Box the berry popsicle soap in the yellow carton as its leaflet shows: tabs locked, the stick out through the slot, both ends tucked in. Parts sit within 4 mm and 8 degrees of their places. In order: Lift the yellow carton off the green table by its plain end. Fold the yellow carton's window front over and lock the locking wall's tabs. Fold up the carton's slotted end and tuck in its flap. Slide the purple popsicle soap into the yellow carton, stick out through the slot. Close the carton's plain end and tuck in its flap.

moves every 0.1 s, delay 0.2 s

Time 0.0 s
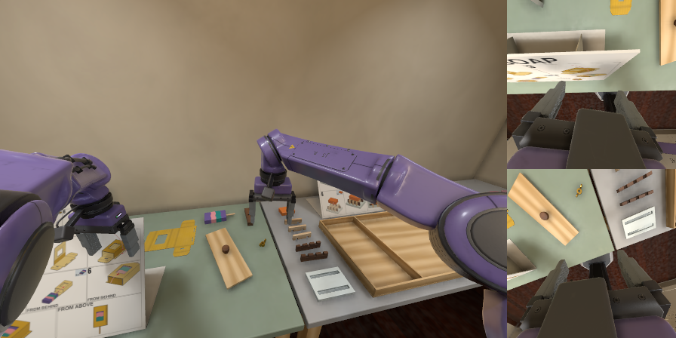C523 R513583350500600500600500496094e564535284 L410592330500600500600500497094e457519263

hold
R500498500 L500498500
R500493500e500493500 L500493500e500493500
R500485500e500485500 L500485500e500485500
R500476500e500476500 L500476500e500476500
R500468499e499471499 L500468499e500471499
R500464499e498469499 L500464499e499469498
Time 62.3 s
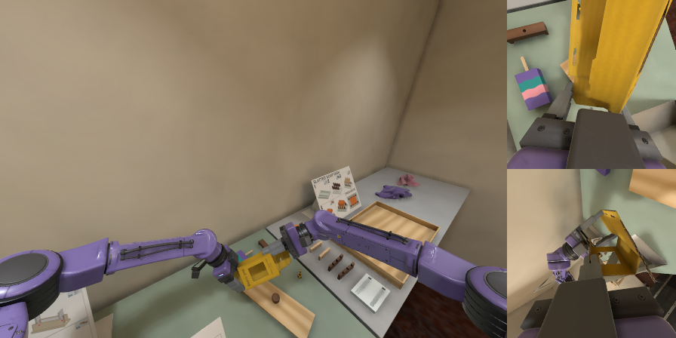C523 R509620354412545488545575451001e601576291 L489650351550587506512500401065e402573296

R507516512461520494500
R506516511462519495500
R506516512463519495500
R506515512467517495500
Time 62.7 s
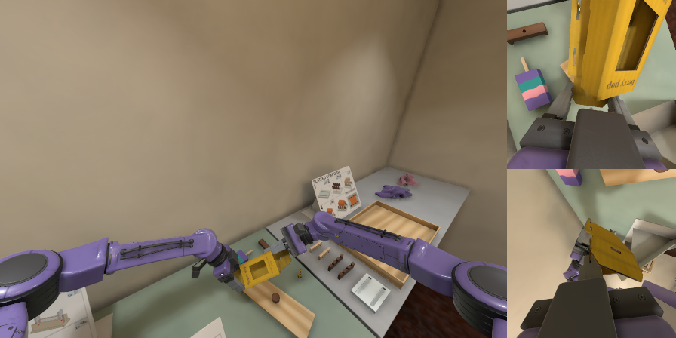C523 R511625357412545488534545418001e598575293 L489650351550587506512500401065e402573296

R504512513474513496500
R502508512481509497500
R501505512487506498500
R500504510489506499500
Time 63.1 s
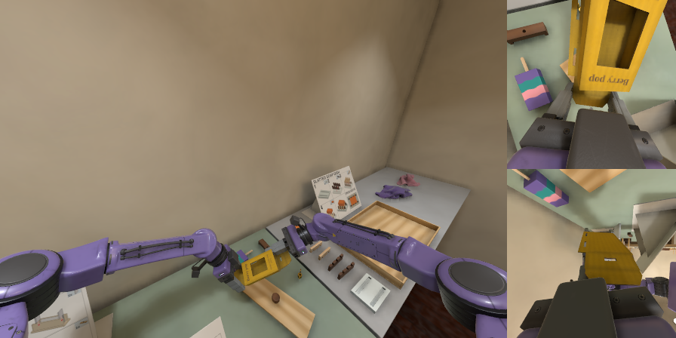C523 R512629361412545488522516404001e593576295 L489650351550587506512500401065e402573296

R501504508489506498500
R501504505490506499500
R501502502493504499500
R501501501
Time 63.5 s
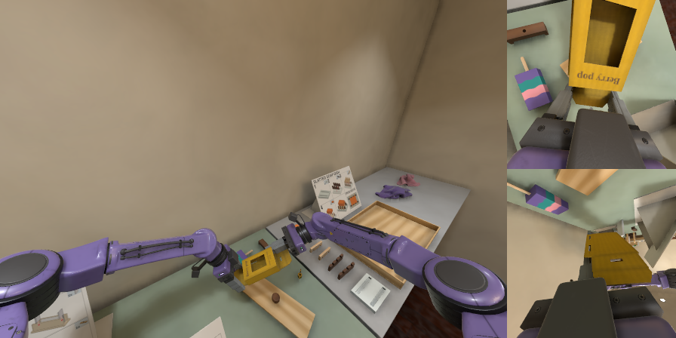C523 R512630364412546488516505401001e591577297 L489650351550587506512500401065e402573296

hold
hold
hold
R500501500
R501502499
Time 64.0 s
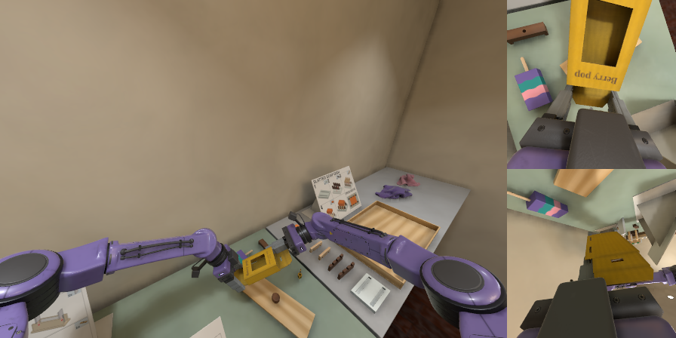C523 R513630364412546488514502401001e590577297 L489649351550586506512500401065e402573296

hold
R502502498
R501502498
R501502498
R501502498
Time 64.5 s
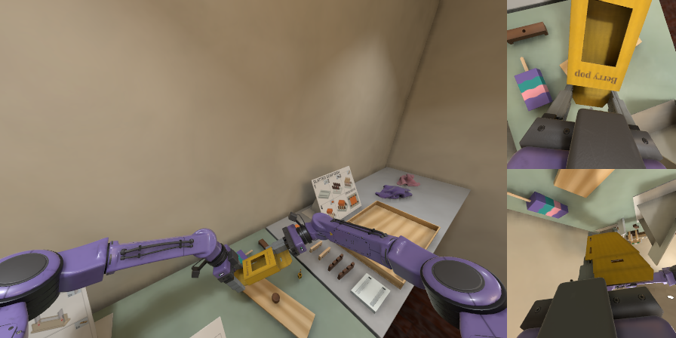C523 R513631364412545488514502401001e591577297 L489650351550587506512500401065e402573296

hold
hold
hold
hold
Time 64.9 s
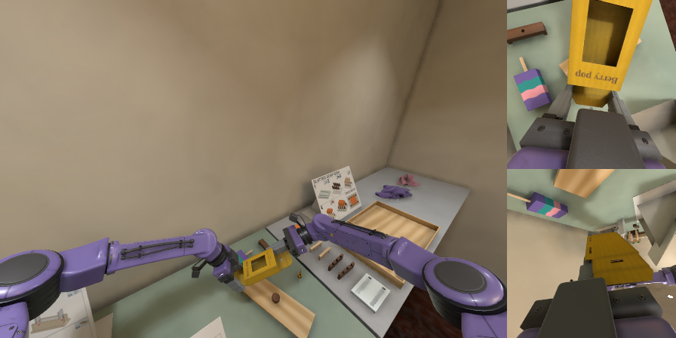C523 R513631363411545489514502401001e591578296 L489650351550587506511500401065e402573296

R500500500
R499499500
R499498500
hold
R499498499
R499498499
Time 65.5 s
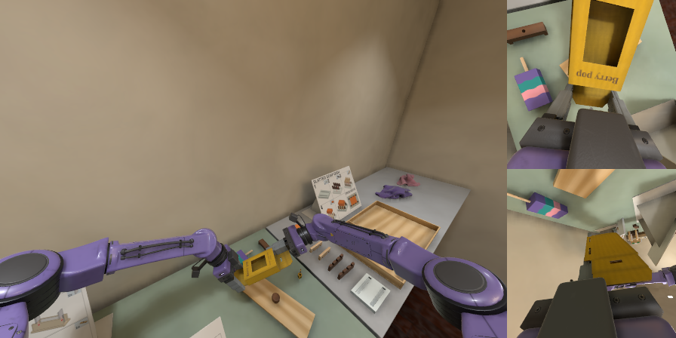C523 R513631363412545488514502401001e591577297 L489650351550587506512500401065e402573296

hold
hold
hold
R500501500
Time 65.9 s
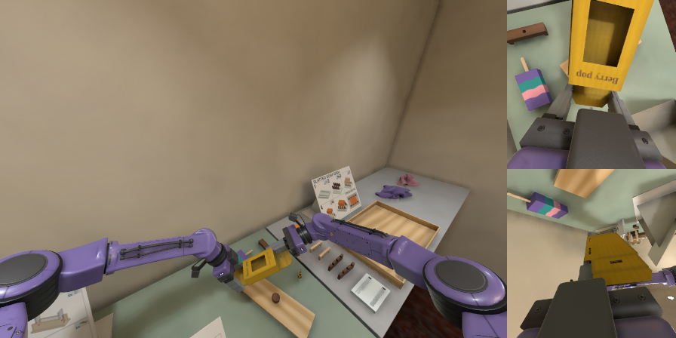C523 R513631363412546489514502401001e591577296 L489649351550586506512500401065e402573296

R501502500499500500512
hold
hold
hold
hold
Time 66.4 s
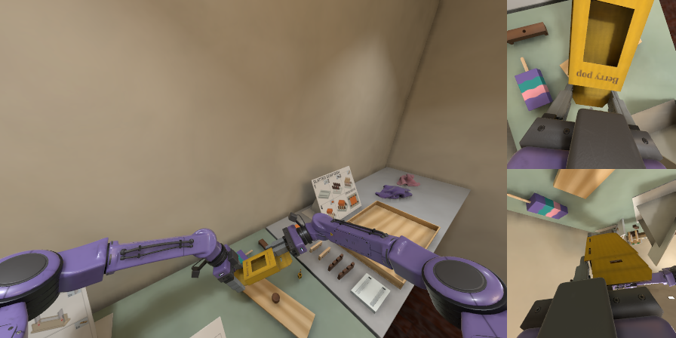C523 R513631363412546488514501401013e591577297 L489650351550587506512500401065e402573296

R503498500
R508496501
R518491502
R527486504
R534482504
R536481504
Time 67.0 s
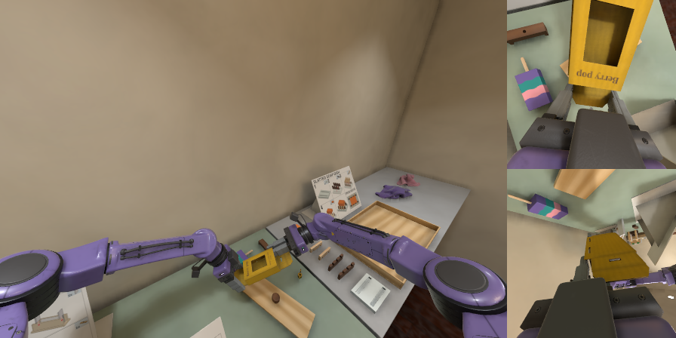C523 R516630364412546488514501401013e593576296 L489649351550586506512500401065e402573296

R528486503
hold
hold
L500500500
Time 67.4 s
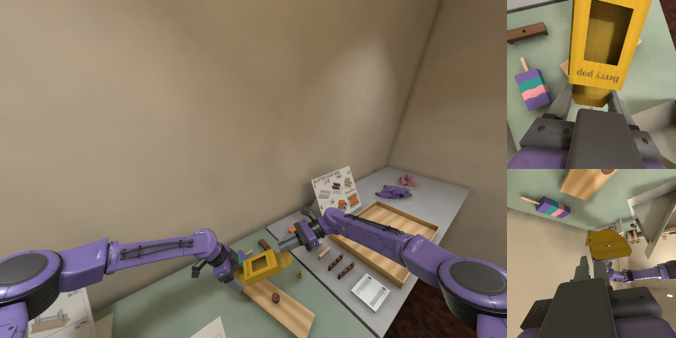C523 R525625365412546488514501401013e596575294 L489650351550587506512500401065e402573296

hold
hold
R500490498e504498498
R501480496502499500500 L500501500
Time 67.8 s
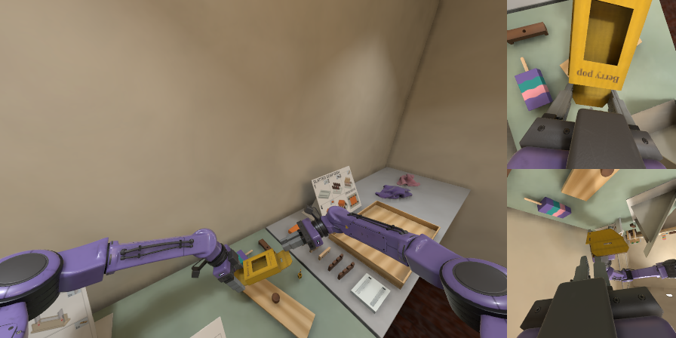C523 R526625365412546488514501401013e596575294 L489650351550587506512500401065e402573296

R503468487509495498500 L499502501501502502500
R506463477518490495500 L497504501501504504500
R507469466527485491500 L495505501502506507500
R508480459533481489540 L494507501503507508500
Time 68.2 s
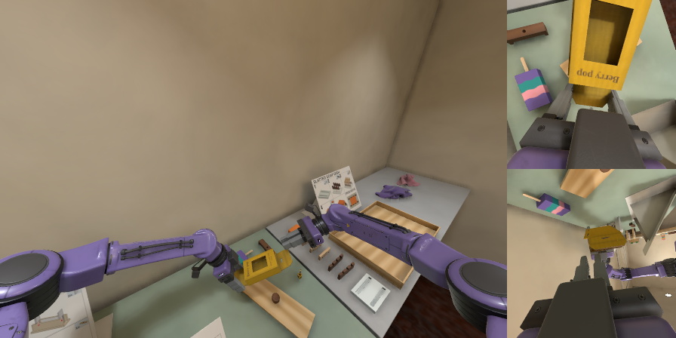C523 R527619363412547488516505401013e599571291 L489650351549587506511501401065e403573296

R507495455536477488540 L493508501503507509500
R506506455536474487540e527485471 L492509500503508509500
R504514456535472487537 L491509499503508509500
R502519458534471487500 L490510498503508509500
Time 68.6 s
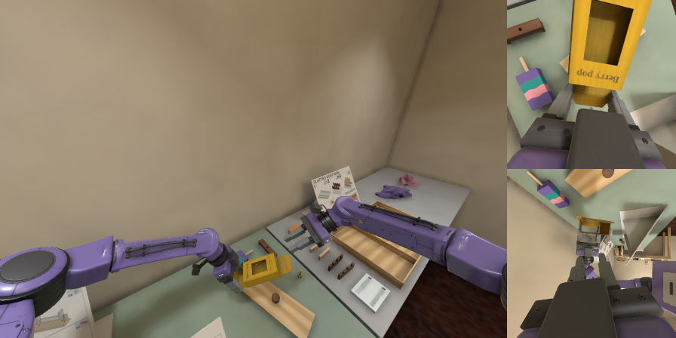C523 R529613352420560490536533413053e608562282 L487652352543590505504504400065e405572298

R500524460532470487500 L489510497502508509500
R499527462531469486500 L489510496502508509500
R497530464529468486500 L488511495502508509500
R496532466528467486500 L487512494502508509500
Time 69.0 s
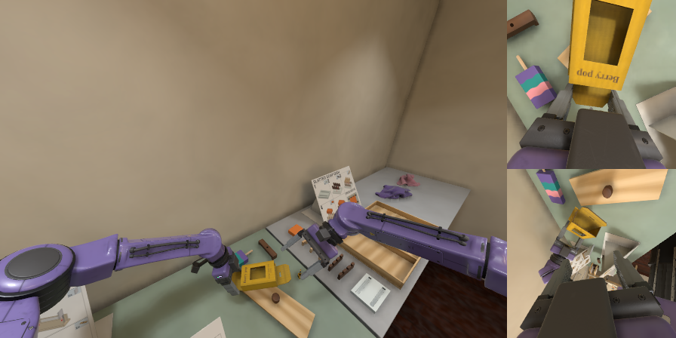C523 R530619339432573492563552443080e614560276 L484655351534594504495506400065e407571298

R494534468526465486500e500499500 L487512493501509509500
R493536470525464485500e496501505 L486512492501509509500
R491538473524463485500e491500510 L486513491501509509500
R489539475522463485500e486498514 L485514490501509509500
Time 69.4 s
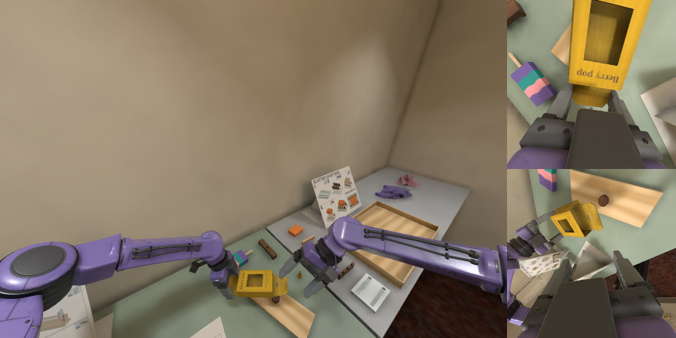C523 R528629329446584494584553484080e614560275 L481659349526597503486507401065e408570299

R487540478520462485500e480497519 L484514489501509509500
R486541480518461484500e474498524 L484515488500509509500
R484543482517460484500e468500528 L483517487500509509500
R483544485515460484500e463502531 L483518487500509509500
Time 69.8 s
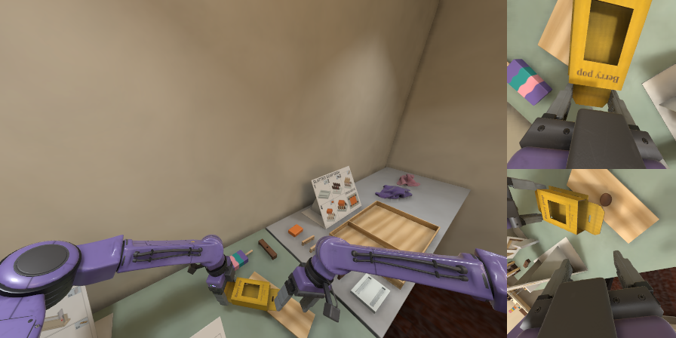C523 R525640322462592497588537529080e609559280 L476663346517598502476506403065e408570299

R482546488513460484500e457506533 L483521486500509509500
R481546491511461484500e454510533 L484522486500508508500
R482545494509463485500 L485524486500508508500
R483542496507467487500 L486525488499507507500
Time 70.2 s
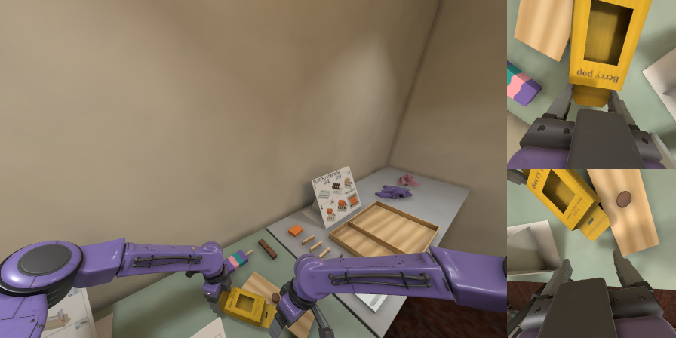C523 R520654317479598499572516567080e598561289 L471668343508600501467504406065e409571299

R486538498505474490500 L489525490e502512503
R490534499503482493500 L492524492499504504500
R493526500502489496500 L495521495
R496519500501495498500 L498516497
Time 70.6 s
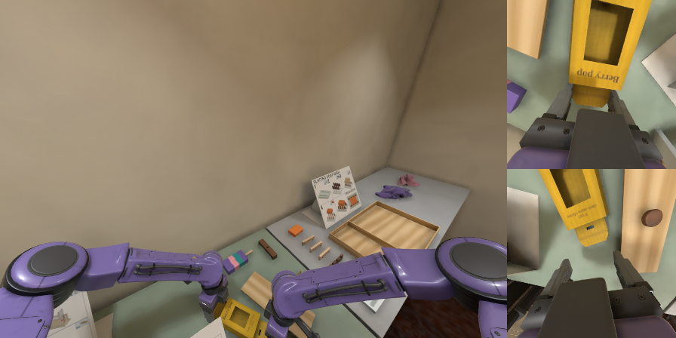C523 R516667316492600501547502588080e585565297 L467676339501600500460501408065e410573300

R498511500
L500505499
hold
hold
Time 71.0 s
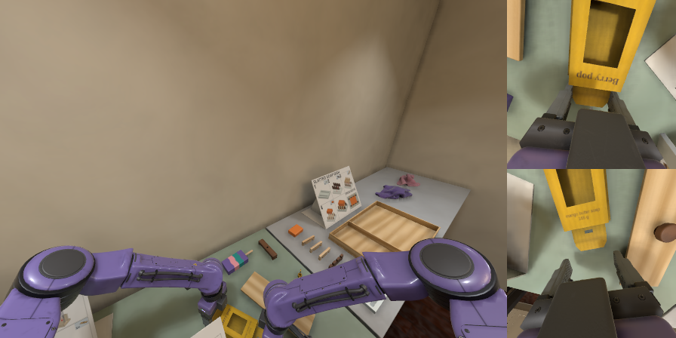C523 R514673316495600502541500591080e582568298 L467681338500600500459500409065e411576301

hold
L500500500500500500511
hold
hold
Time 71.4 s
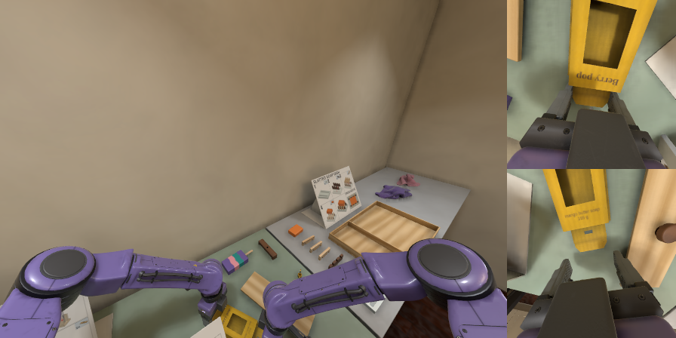C523 R514673316495600502541500591080e582568298 L466681338500600500459500409076e410576301

hold
L500497500
L500491500
L502481499499500498500
L505468497498500495500
L512461494495500489500e479490488
